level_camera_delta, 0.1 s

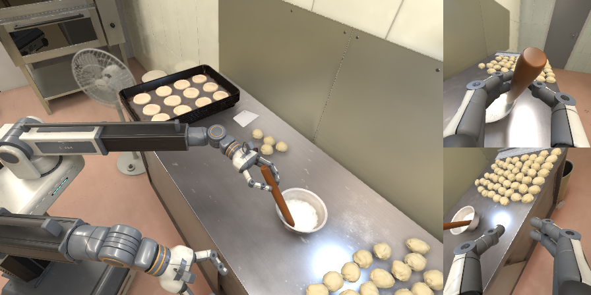R -8 652 192, 77 63 -10, -36 30 -88, 41, tips 0 -30 146, 12 29 146, -12 29 146. L 159 646 479, 70 15 -70, -70 -1 -71, 19, tips 0 22 145, 12 -11 146, -12 -17 145. Camera 854, 0 72 70, 100 0 0

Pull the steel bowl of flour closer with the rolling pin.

R500500500500500500501t500500500i500500500m500500500 L486499494501510501486t500480492i500508497m500522490
